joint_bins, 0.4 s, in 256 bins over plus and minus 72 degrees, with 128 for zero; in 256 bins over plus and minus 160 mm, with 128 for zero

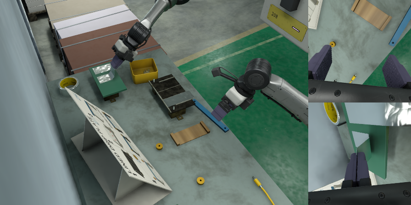R joints 78 33 -90 67 -131 46 -39, 766 -254 993, 71 0 -71, -71 -1 -71, 0. L joints 55 46 -43 112 -115 94 -20, 544 242 1081, 34 -20 -92, -89 -38 -25, 94. Torso joints 386. Base. Camera 1030 737 1806, -29 -63 -72, -90 43 -1

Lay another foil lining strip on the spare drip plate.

133 122 130 114 139 128 115 0 128 128 128 128 128 128 128 255 128 128 128 128
